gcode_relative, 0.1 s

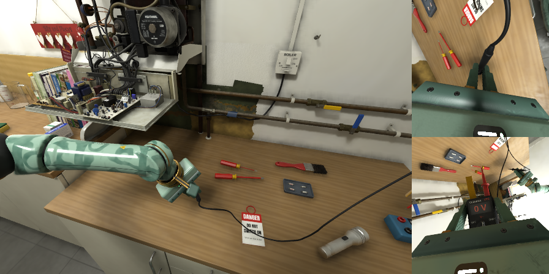R 517 -388 327, 41 78 -47, -85 51 11, 62. L 479 158 147, 38 -32 -87, -68 54 -50, 11. Base. Head 16 34. Camera 150 28 596, 79 23 -57, 28 -96 0

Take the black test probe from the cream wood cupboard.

T1 G91 G1 X-0.1 Y-0.4 Z-0.1 A0.0 B0.0 C0.0 S51.6
T2 G91 G1 X-0.1 Y-0.4 Z0.1 A0.0 B0.0 C0.0 S0.5
M100 (base) 2.1 -18.6 0.0
